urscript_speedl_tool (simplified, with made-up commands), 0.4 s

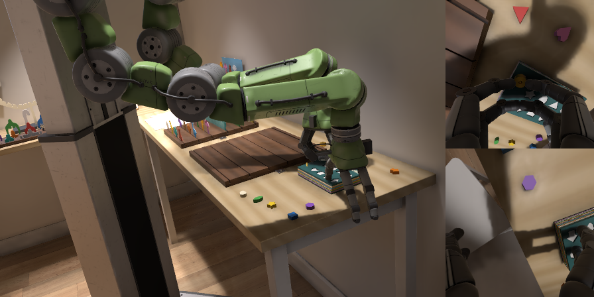R 218 454 816, 1 100 5, -5 -5 100, 126, tips 19 -94 133, 18 95 133, -18 95 133, -18 -94 134. L 205 440 1020, -5 100 -6, 77 0 -64, 13, tips 18 15 131, 18 -14 131, -18 -6 128, -18 7 128. Base. Camera 454, -5 34 94, 99 16 0

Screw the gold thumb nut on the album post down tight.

right: speedl(in_tool([0.000, 0.000, 0.000, 0.00, 0.00, 0.00]), a=5)
right: rq_move(0)
right: set_thumb([0.000, 0.000, 0.000])
right: set_index([0.000, 0.000, 0.000])
right: set_middle([0.000, 0.000, 0.000])
right: set_ring([0.000, 0.000, 0.000])
left: speedl(in_tool([0.005, 0.015, 0.001, -0.06, 0.01, -0.85]), a=5)
left: rq_move(211)
left: set_thumb([0.000, 0.014, 0.001])
left: set_index([0.000, -0.018, 0.001])
left: set_middle([0.000, -0.017, 0.002])
left: set_ring([0.000, 0.017, 0.002])
set_base([0.000, 0.000, 0.000])
